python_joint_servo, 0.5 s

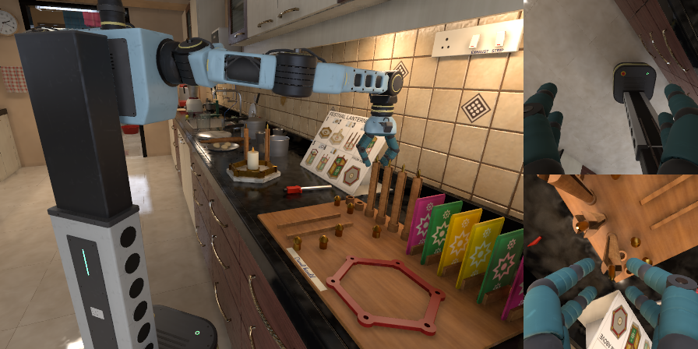R joints 114 105 -114 67 -96 87 42, 262 -714 182, -1 -1 -100, -20 98 -1, 33, tips 18 -25 131, 19 25 131, -19 25 131, -19 -25 131. L joints 128 67 -107 121 112 -98 144, 378 249 359, 0 0 -100, 0 -100 0, 112, tips 19 66 131, 19 -66 131, -19 -66 131, -19 66 131. Torso joints 792. Base. Camera -618 -666 415, 89 32 -32, 34 -94 1
right.servo_j([1.998, 1.827, -1.993, 1.166, -1.677, 1.520, 0.731])
right.gripper.move(0.033)
right.move_thumb(0.018, -0.025, 0.131)
right.move_index(0.019, 0.025, 0.131)
right.move_middle(-0.019, 0.025, 0.131)
right.move_ring(-0.019, -0.025, 0.131)
left.servo_j([2.235, 1.169, -1.861, 2.120, 1.957, -1.716, 2.514])
left.gripper.move(0.112)
left.move_thumb(0.019, 0.066, 0.131)
left.move_index(0.019, -0.066, 0.131)
left.move_middle(-0.019, -0.066, 0.131)
left.move_ring(-0.019, 0.066, 0.131)
torso.move(0.792)
base.move(0.000, 0.000, 0.000)

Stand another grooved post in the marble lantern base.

right.servo_j([1.990, 1.829, -2.011, 1.166, -1.665, 1.494, 0.731])
right.gripper.move(0.023)
right.move_thumb(0.018, -0.020, 0.131)
right.move_index(0.019, 0.021, 0.131)
right.move_middle(-0.019, 0.020, 0.131)
right.move_ring(-0.019, -0.021, 0.131)
